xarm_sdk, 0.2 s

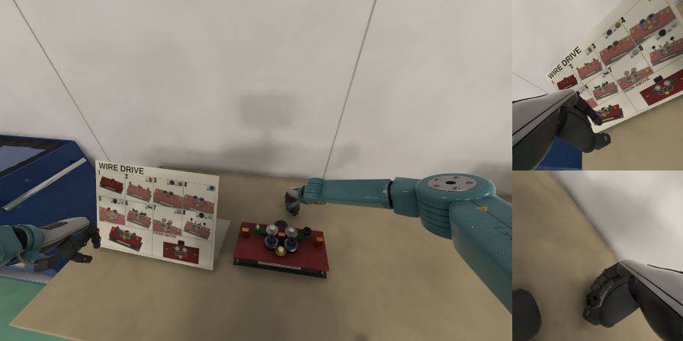R 607 -208 19, 0 0 -100, 100 9 0, 32, tips 15 23 124, 24 70 125, 6 70 125. L 411 371 164, 0 0 -100, -100 1 0, 9, tips 15 -29 125, 15 -64 125, 6 -44 74. Base. Camera 132 -9 598, 79 -9 -61, -11 -99 0
right.set_servo_cartesian([606.6, -208.4, 19.2, -179.8, -0.1, 95.4])
right.set_gripper_position(286)
right.move_thumb(14.8, 23.1, 124.2)
right.move_index(23.9, 70.4, 125.4)
right.move_middle(6.0, 70.3, 125.4)
left.set_servo_cartesian([410.8, 370.9, 163.8, -179.9, 0.2, -90.3])
left.set_gripper_position(84)
left.move_thumb(14.7, -29.5, 124.6)
left.move_index(15.0, -64.3, 125.3)
left.move_middle(6.4, -43.5, 74.0)
base.move(0.0, 0.0, 0.0)

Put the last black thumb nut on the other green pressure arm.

right.set_servo_cartesian([606.6, -208.6, 19.3, -179.8, -0.1, 95.3])
right.set_gripper_position(207)
right.move_thumb(14.7, 27.3, 124.2)
right.move_index(23.9, 66.2, 125.4)
right.move_middle(6.0, 66.2, 125.4)
left.set_gripper_position(85)
left.move_thumb(14.8, -29.6, 124.6)
left.move_index(14.9, -64.5, 125.1)
left.move_middle(6.3, -43.6, 74.2)
base.move(0.0, 0.1, 0.0)
